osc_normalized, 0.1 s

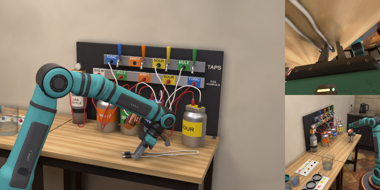R 412 -500 796, -9 57 -82, -99 -14 0, 24. Camera -1216 -551 1493, 97 2 -24, 2 -100 3

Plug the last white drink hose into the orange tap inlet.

[0.008, 0.003, 0.000, 0.000, 0.000, 0.000, 0.56]
